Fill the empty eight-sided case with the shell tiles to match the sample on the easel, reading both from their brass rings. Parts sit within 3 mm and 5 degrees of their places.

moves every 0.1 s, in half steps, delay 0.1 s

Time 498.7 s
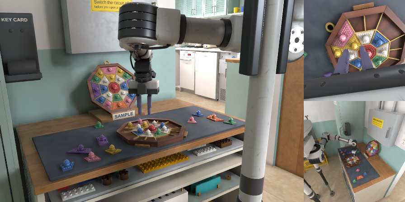C514 R499572493500600500597500474026e492492405

R629492514499548498500e496500539
R630496516500550500500
R630498516500550500500
R629500514500548500500
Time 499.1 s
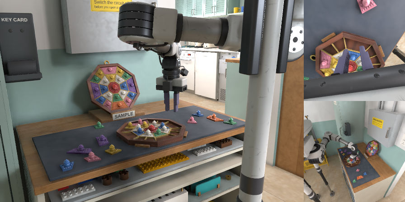C514 R528571496499600500579500439026e492491414

R629502514499548498500
R629504514499550498500
R629506514499550498500
R629508514499548498500
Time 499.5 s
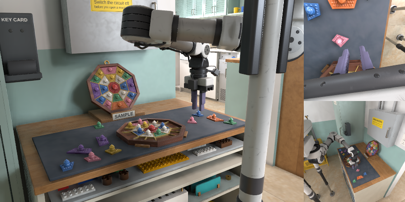C514 R555572499500600499553499416026e493492433

R626510516500546500500e528520619
R613510513500542500500
R594508510499536498500
R562506507499524498500
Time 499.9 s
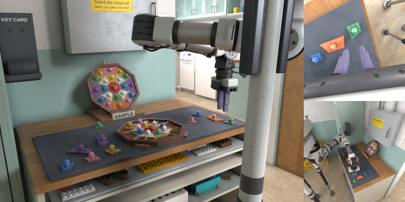C514 R576574501500600499528499404026e499495456

R536506506502514499500
R514516502502506499500
R504524500
R500520500
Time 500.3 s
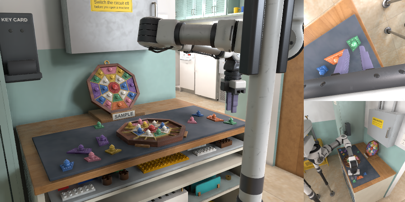C514 R579577501500600499524499403026e501497461

hold
hold
hold
R500516500
R502530499498498501500
